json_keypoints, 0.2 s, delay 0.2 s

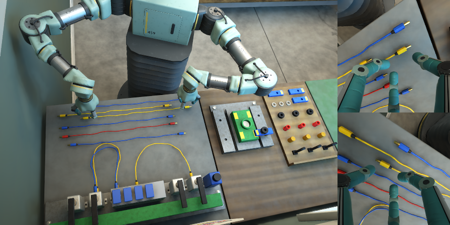R 478 -253 65, 1 -3 -100, -31 95 -4, 38, tips 0 -47 147, 15 9 147, -15 9 146. L 333 178 66, -1 3 -100, -31 95 3, 38, tips 0 47 147, 15 -9 147, -15 -8 147. Base. Camera 926 43 1134, -44 6 -90, -15 98 13
{"right": {"points": [476.7, -249.1, 185.4, 487.5, -280.6, 66.5, 469.3, -225.4, 64.4], "thumb": [0.0, -46.9, 146.8], "index": [14.6, 8.6, 146.8], "middle": [-15.0, 8.8, 146.5]}, "left": {"points": [334.5, 173.7, 185.5, 324.4, 205.3, 66.6, 342.5, 149.9, 64.6], "thumb": [0.0, 47.3, 146.8], "index": [14.7, -8.6, 146.8], "middle": [-14.7, -8.4, 146.7]}, "base": [0.0, 0.0, 0.000]}

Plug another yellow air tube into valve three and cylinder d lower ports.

{"right": {"points": [477.6, -248.7, 147.3, 488.8, -280.0, 28.4, 469.7, -225.0, 26.3], "thumb": [0.0, -47.2, 146.2], "middle": [-14.6, 8.5, 147.0]}, "left": {"points": [331.5, 172.3, 142.5, 321.4, 203.8, 23.6, 339.4, 148.7, 21.6], "index": [15.0, -8.7, 147.0], "middle": [-14.7, -8.3, 146.8]}}
